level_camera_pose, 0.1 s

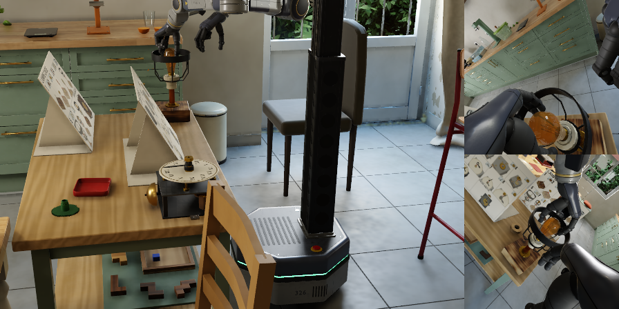R -78 515 2475, 1 100 0, -89 0 -46, 64, tips 15 7 125, 24 86 125, 6 86 125, -10 40 66, -22 39 59. L -230 524 2375, 0 100 0, 64 0 -76, 61, tips 15 -9 124, 24 -85 125, 6 -84 125, -10 -40 64, -21 -40 59. Base. Camera 1576, 0 36 93, 100 -1 0
R481629869501600500411500454064t500500500i500500500m500500500r500500500l500500500 L442631844500600500564500424061t500500500i500500500m500500500r500500500l500500500 B500500500

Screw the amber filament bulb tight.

R480629869500600500411500454064m500499500 L443631844500600500583500444061r500500501
